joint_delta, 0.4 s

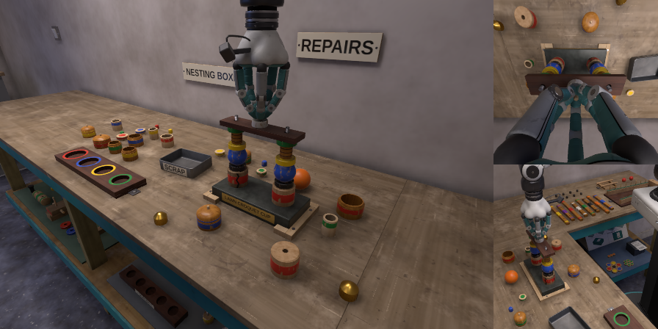R joints -1 28 101 0 51 -49, 602 7 233, 0 0 -100, 66 76 0, 2, tips 0 -9 147, 9 -3 147, 6 8 147, -5 7 150, -8 -3 147. Torso joints 786. Base. Camera 232 -396 387, 57 69 -45, 77 -64 -1

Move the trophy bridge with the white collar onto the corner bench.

R507468480499553476498t500512493i482506489m491487489r512483488l516506490 B500500500
